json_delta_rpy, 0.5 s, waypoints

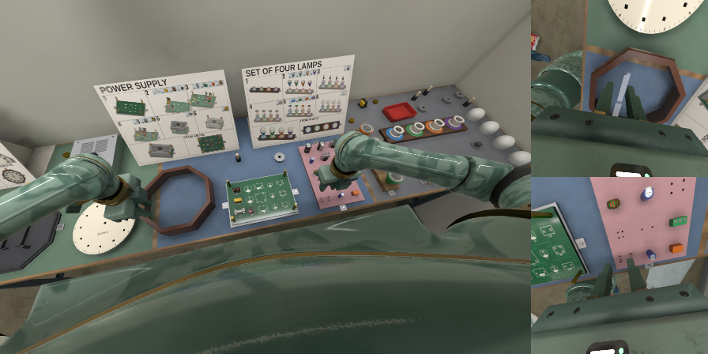R 293 -267 83, 0 0 -100, -1 -100 0, 27. L 328 305 111, -1 1 -100, 100 1 -1, 23. Base. Camera 101 -13 628, 44 -9 -89, -21 -98 0

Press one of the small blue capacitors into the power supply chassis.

{"right": {"position": {"x": -18.6, "y": -69.7, "z": -27.9}, "rotation": {"roll": -0.2, "pitch": 0.1, "yaw": 0.0}}, "left": {"position": {"x": 0.1, "y": 0.2, "z": -0.1}, "rotation": {"roll": 0.1, "pitch": 0.0, "yaw": 0.0}}}
